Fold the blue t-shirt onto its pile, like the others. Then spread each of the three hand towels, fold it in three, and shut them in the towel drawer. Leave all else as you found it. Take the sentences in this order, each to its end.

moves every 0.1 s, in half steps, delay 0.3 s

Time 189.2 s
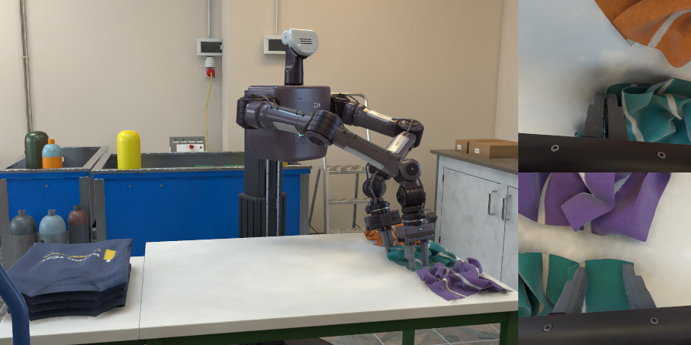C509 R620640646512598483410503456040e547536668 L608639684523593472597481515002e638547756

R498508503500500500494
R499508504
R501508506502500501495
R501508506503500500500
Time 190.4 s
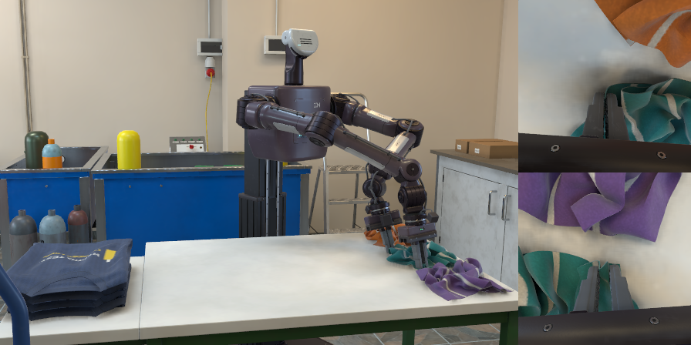C509 R622639647515598484410506457006e547536669 L608639684522593472597481515002e638547756

hold
hold
hold
hold
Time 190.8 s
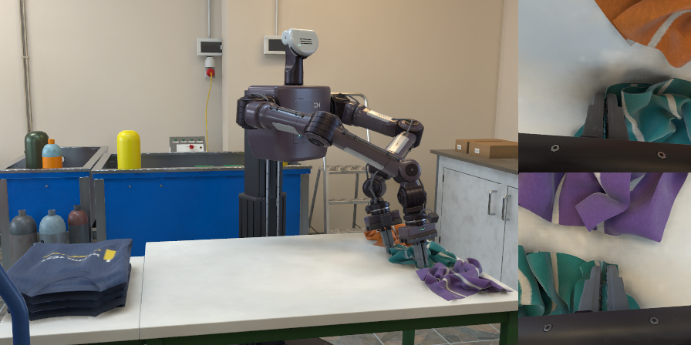C509 R623640647517597485411509456005e546536668 L608639684522593472597481515002e638547756

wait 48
R496490502503504500500 L500486503502496501500
R494468498504508498500 L500466507502492504500
R492442490502514497495 L497444508504488505500
R486426488505516496500 L495430511504486505500e504464491
R484420488506516495500 L493422510505486503500e504438481
R482422490507518493500 L496422509506490502500e502422480
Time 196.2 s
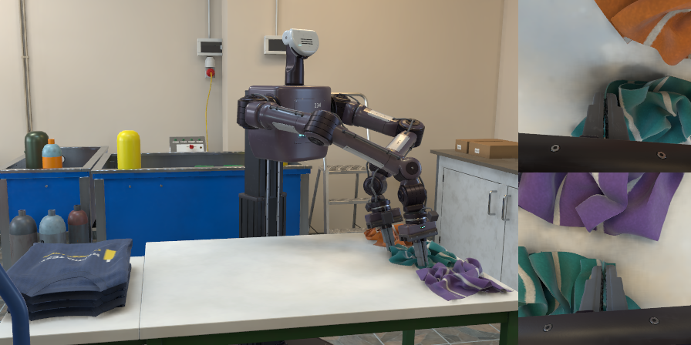C509 R623635647517598486409510460004e544532664 L608635685522594474597483519002e638545756

R481426489507520490500 L501422508506502495500e498410479
R481428489508520489500 L508422510508514489500e489404480
R480428491508520486500 L509420511509520484500e486404488
R478430489508522486500 L511420512509522484500e482404495
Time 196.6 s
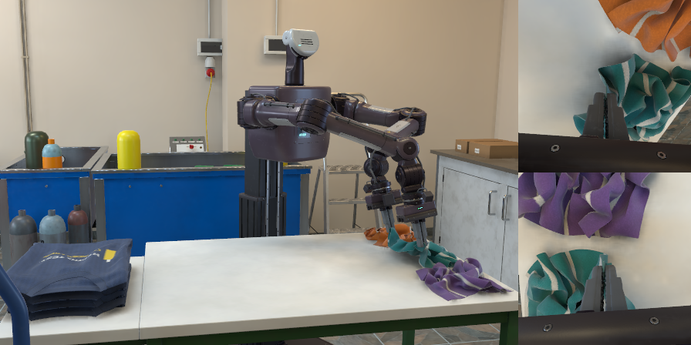C509 R620618644520597488405516473003e535523657 L608618686522595479595484526002e639528753

R477430491508522486500 L514420512508522486500e477406501
R477432494508520486500 L516422511508520486500e476408510
R479432495506520485500 L519422508508520486500e468410511
R476432496506520485500 L518422505507520483500e461408517
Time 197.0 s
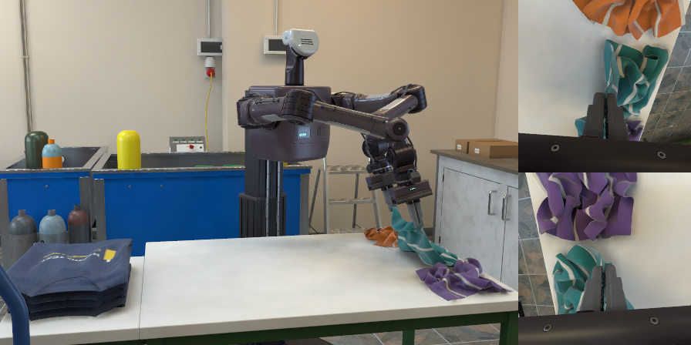C509 R616603641528595489404527490003e522517650 L610601688529594480596472510002e635507752

R475430497504522483500 L518420505505520482500e455412519
R475428497503522482500 L519420504505520482500e451416524
R476428500501522481500 L522422501504520481500e454428527
R476430500498522482500 L524422500504518481500e463446528
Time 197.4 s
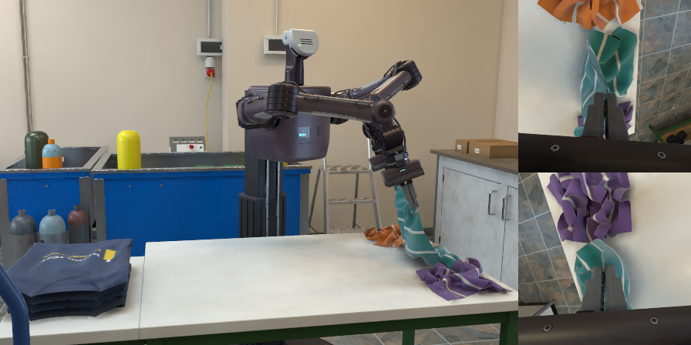C509 R611588640538592488408539506003e509513646 L615584690537591480592461494002e627486757

R476430500498520482500 L524422500504518481500e459448530
R477430501500520483500 L526422498502518480500e461452531
R476428503500522483500 L524420497502520480500e471464531
R479426505498522482500 L522420496504520481500e478474531
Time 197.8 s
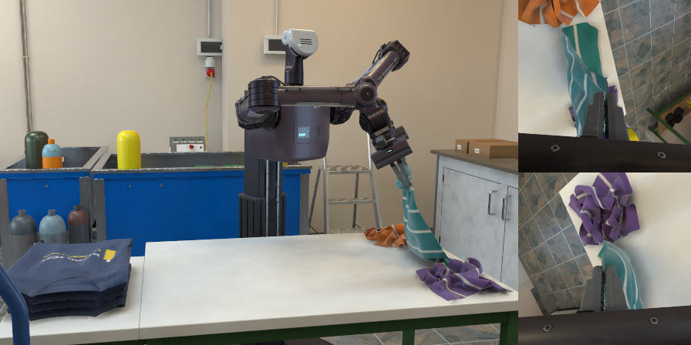C509 R605572639548586481417552521003e497510645 L619566690547585477583449479002e618472764

R482428505497522483500 L522422496501518481500e484478533
R487426505496520485500 L522420493495518482500e489482536
R488424506493520485500 L520420492492518484500e503488541
R487422505490520486500 L520420492490518486500e512496542
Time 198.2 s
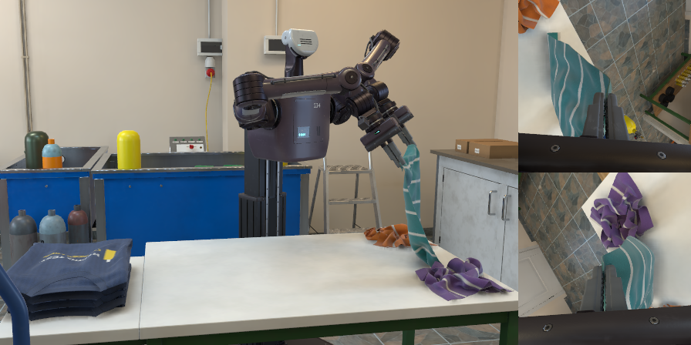C509 R600556639556578471429563533003e489506646 L624549688555578471571438466002e612465772

R487422508489518488500e497454518 L521420491490518486500e512498542
R489422509489518488500e498436528 L518420488490520486500e507498542
R488420511488520486500e499430533 L516420487488520486500e506498541
R488420511489520488500e501430537 L515420486488518486500e517506534
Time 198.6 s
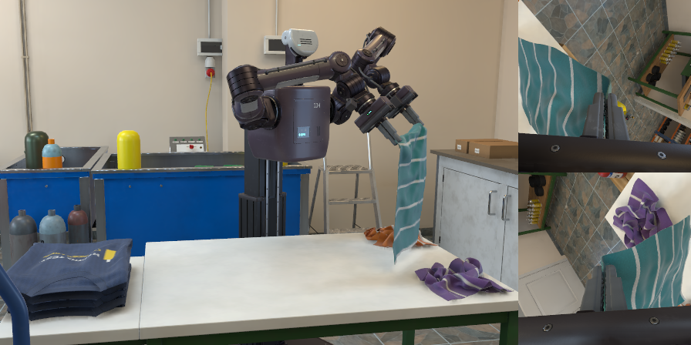C509 R597540640559570459443572539003e487499649 L629532686559570459558428461002e614463782

R489420512489518488500e502430543 L515420486490518486500e528516527
R492422511489518488500e501434547 L518424485490518486500e522514525
R495442511492514490500e504452539 L512442489491514489500e516510519
R497462508495510494500e504470525 L505464493495508494500e514510508
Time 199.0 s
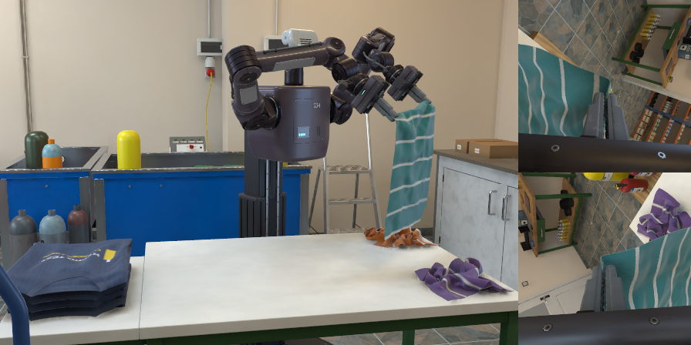C509 R595522642558560445456580540003e486483657 L633514682558560445544420460002e617464790

R498482503e505488511 L500484497497504498500
Re502498501 L498494499
hold
hold
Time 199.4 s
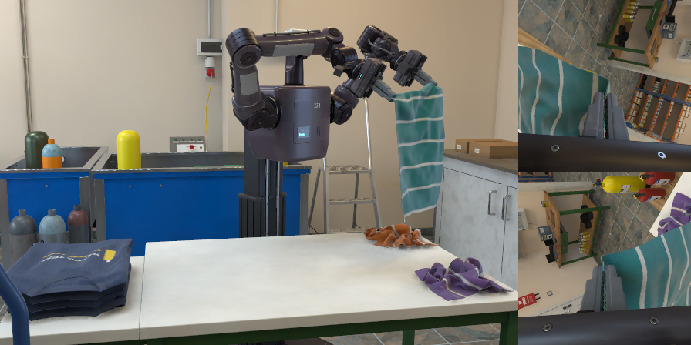C509 R594511643556553436465585539003e486475663 L635503680556553437535415460002e619465794

hold
hold
hold
R499498504
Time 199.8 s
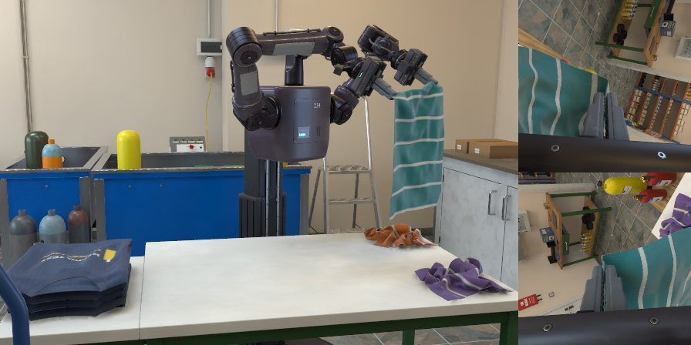C509 R594511643556553437465585540003e486475663 L635503680556553437535415460002e619465794

hold
hold
hold
hold
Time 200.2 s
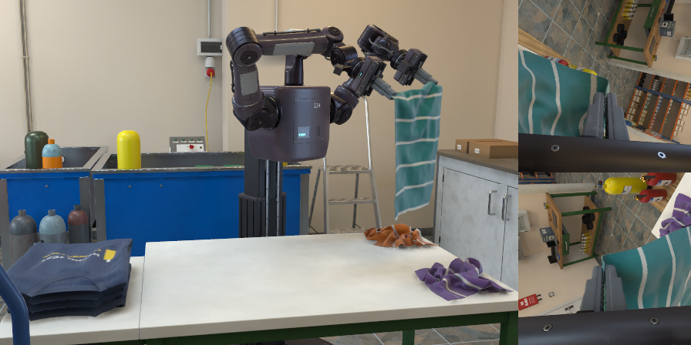C509 R594511643556553436465585540003e486475663 L635503680556553437535415460002e619465794

hold
hold
hold
hold
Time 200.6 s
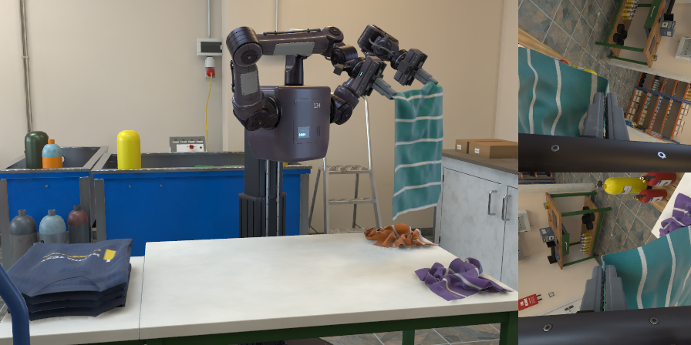C509 R594511643556553436465585540003e486475663 L635503680556553437535415460002e619465794

hold
hold
hold
hold
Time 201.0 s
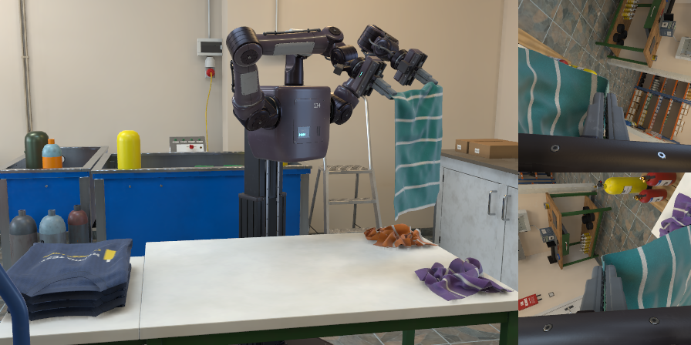C509 R594511643556553436465585540003e486475663 L635503680556553437535415460002e619465794

hold
hold
hold
hold
